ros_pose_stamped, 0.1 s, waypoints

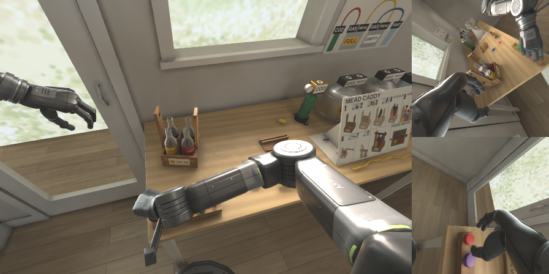R 290 139 85, 17 -7 -98, 37 93 0, 44, tips 15 17 124, 23 76 125, 6 76 125, -10 40 66, -21 39 60. L 481 327 314, 21 0 -98, -21 98 -4, 34, tips 15 -22 124, 24 -71 125, 6 -71 125, -10 -40 66, -21 -39 60. Base. Head -5 46. Camera 73 -4 655, 69 -6 -72, -9 -100 0
right_pose: {position: {x: 0.2898, y: 0.1387, z: 0.0848}, orientation: {x: 0.186, y: 0.978, z: -0.016, w: 0.088}}
right_gripper: {position: 0.0439}
right_thumb: {thumb_x: 0.0150, thumb_y: 0.0173, thumb_z: 0.1245}
right_index: {index_x: 0.0234, index_y: 0.0764, index_z: 0.1254}
right_middle: {middle_x: 0.0062, middle_y: 0.0761, middle_z: 0.1252}
right_ring: {ring_x: -0.0097, ring_y: 0.0401, ring_z: 0.0664}
right_little: {little_x: -0.0209, little_y: 0.0389, little_z: 0.0596}
left_pose: {position: {x: 0.4808, y: 0.3272, z: 0.3135}, orientation: {x: -0.108, y: 0.989, z: -0.010, w: 0.103}}
left_gripper: {position: 0.0342}
left_thumb: {thumb_x: 0.0149, thumb_y: -0.0222, thumb_z: 0.1245}
left_index: {index_x: 0.0237, index_y: -0.0714, index_z: 0.1255}
left_middle: {middle_x: 0.0060, middle_y: -0.0714, middle_z: 0.1249}
left_ring: {ring_x: -0.0098, ring_y: -0.0401, ring_z: 0.0662}
left_little: {little_x: -0.0212, little_y: -0.0388, little_z: 0.0598}
base: {forward: 0.0000, left: 0.0000, turn_left: 0.000}
head: {pan: -0.089, tilt: 0.802}

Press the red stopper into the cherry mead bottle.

right_pose: {position: {x: 0.2905, y: 0.1367, z: 0.0847}, orientation: {x: 0.188, y: 0.978, z: -0.016, w: 0.087}}
right_gripper: {position: 0.0435}
right_thumb: {thumb_x: 0.0152, thumb_y: 0.0173, thumb_z: 0.1245}
right_index: {index_x: 0.0234, index_y: 0.0756, index_z: 0.1254}
right_middle: {middle_x: 0.0063, middle_y: 0.0756, middle_z: 0.1254}
right_ring: {ring_x: -0.0098, ring_y: 0.0395, ring_z: 0.0658}
right_little: {little_x: -0.0214, little_y: 0.0388, little_z: 0.0597}
left_pose: {position: {x: 0.4808, y: 0.3275, z: 0.3135}, orientation: {x: -0.106, y: 0.989, z: -0.010, w: 0.102}}
left_gripper: {position: 0.0344}
left_thumb: {thumb_x: 0.0155, thumb_y: -0.0218, thumb_z: 0.1245}
left_index: {index_x: 0.0237, index_y: -0.0715, index_z: 0.1254}
left_middle: {middle_x: 0.0060, middle_y: -0.0705, middle_z: 0.1249}
left_ring: {ring_x: -0.0099, ring_y: -0.0400, ring_z: 0.0657}
left_little: {little_x: -0.0219, little_y: -0.0398, little_z: 0.0593}
base: {forward: -0.0002, left: 0.0007, turn_left: -0.001}
head: {pan: -0.094, tilt: 0.790}
